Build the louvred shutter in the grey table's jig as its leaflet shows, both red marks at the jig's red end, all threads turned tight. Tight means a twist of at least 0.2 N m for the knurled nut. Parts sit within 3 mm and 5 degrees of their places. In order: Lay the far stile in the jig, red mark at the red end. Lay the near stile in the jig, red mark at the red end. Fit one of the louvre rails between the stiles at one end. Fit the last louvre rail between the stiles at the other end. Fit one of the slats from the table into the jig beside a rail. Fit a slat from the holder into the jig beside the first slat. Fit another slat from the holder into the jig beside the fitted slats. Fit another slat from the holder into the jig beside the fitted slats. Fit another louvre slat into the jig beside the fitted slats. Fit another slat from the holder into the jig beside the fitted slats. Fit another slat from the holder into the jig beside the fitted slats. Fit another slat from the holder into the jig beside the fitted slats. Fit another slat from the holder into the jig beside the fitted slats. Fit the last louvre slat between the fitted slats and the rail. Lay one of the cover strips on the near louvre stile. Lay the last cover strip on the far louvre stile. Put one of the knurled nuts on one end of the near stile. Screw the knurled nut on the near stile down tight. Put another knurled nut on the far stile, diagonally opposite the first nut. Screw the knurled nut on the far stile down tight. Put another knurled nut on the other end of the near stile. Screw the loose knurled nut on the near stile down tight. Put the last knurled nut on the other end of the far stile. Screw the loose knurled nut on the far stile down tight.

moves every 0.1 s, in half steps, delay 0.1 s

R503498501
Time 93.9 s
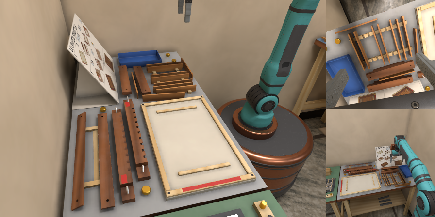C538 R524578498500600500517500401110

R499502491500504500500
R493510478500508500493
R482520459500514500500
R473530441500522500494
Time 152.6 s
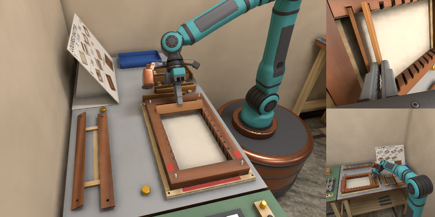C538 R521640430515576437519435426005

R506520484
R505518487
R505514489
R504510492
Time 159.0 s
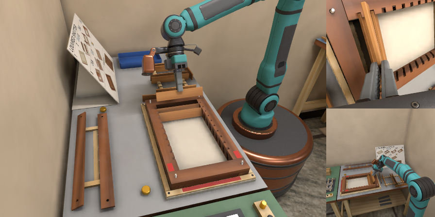C538 R520629434514583446521445419005

R506532462486500497500
R505518482
hold
hold
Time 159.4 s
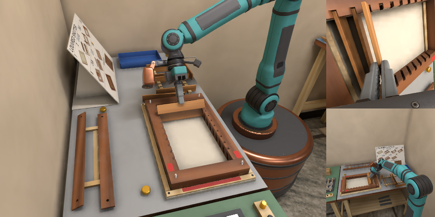C538 R521636426516576437519435426005

hold
R501500502499502503500
R501502502499506506500
R503504498
R504504495
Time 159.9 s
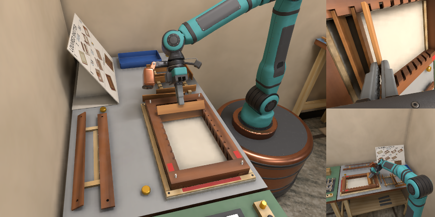C538 R521636426514576437519435426005

R505504497498500501500
R506502498
R504502499500498500500
R504504495502496499500
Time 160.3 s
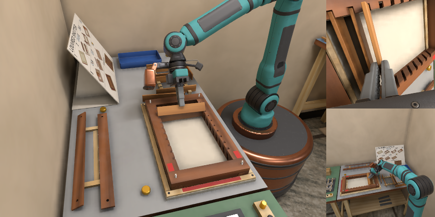C538 R522638425513576436518435426005

R502508492501496497500
R502512489501496497500
R503516486
R504518485
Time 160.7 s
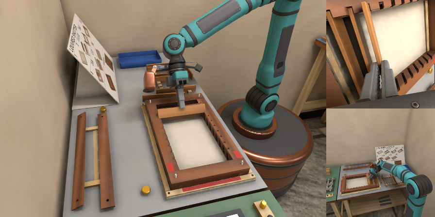C538 R522639423515576437519435426005

R506518484
R505516487
R504514488
R503510491
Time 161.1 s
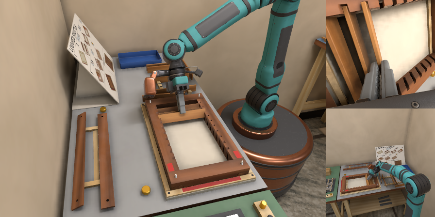C538 R523643420516576437519435426005

R503508493
R503504498
R502502499
hold
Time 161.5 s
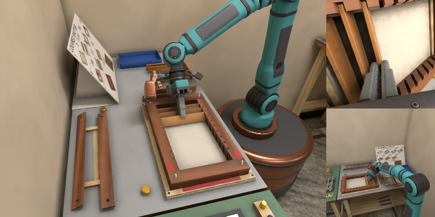C538 R523645418516576437519435426005

hold
R503500501500500500510
R503500501500500500505
hold
hold
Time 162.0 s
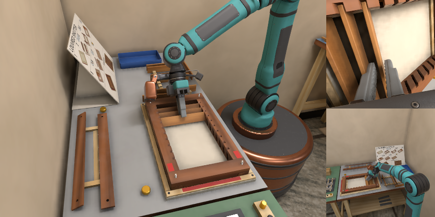C538 R523645418516576437519435426009

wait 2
R499492506
R497484514
R495470525
R496458537503500501500
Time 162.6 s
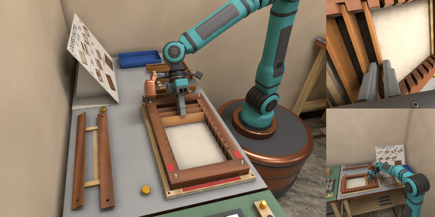C538 R523644420516576437519435426010

R494446552512500504500
R494438569524500508500
R496436584534500508500
R496438592540500509500
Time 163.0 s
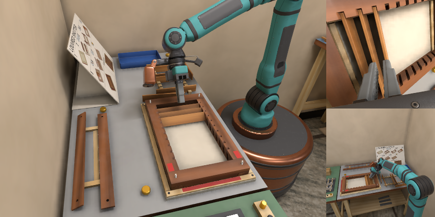C538 R522634430514582445521443420010

R496452594541500511508
R495472597541500511500
R495500597543500510500
R495528597543500510500
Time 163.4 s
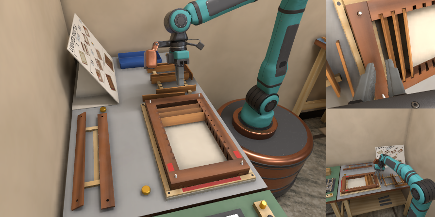C538 R521627448508594467523466409018

R495546593541498511500
R496552587538498510500
R498548572532500508500
R499538549523500506500
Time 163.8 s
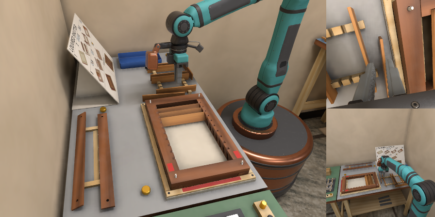C538 R520635464502600491525491404018

R500526529
R502512513507500503500
hold
hold
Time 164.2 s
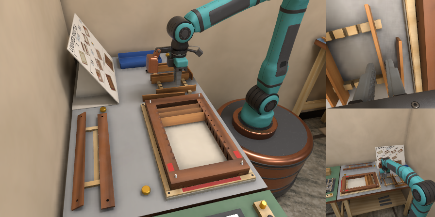C538 R519640469500600499525499403018

hold
R502506499
R502514499
R503524501
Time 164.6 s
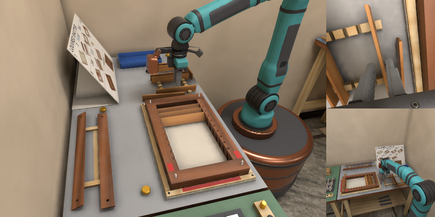C538 R519640469500600500525500403018

R501526502
R501524502
R501520502
R503512501
